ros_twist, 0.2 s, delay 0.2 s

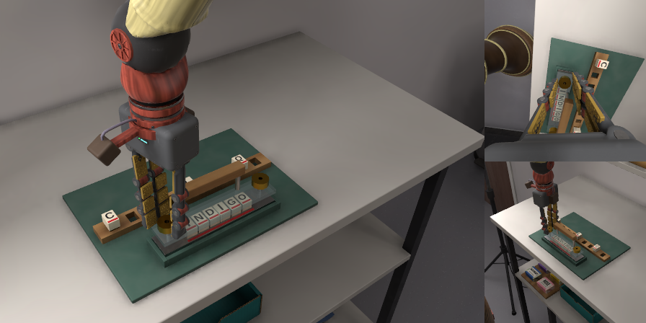R 550 154 74, 0 0 -100, 94 33 0, 33. Camera 69 340 597, 65 -42 -64, -52 -86 3

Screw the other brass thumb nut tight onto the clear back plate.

twist: {linear: {x: 0.001, y: 0.002, z: 0.002}, angular: {x: 0.00, y: 0.00, z: 2.02}}
gripper: {position: 0.033}
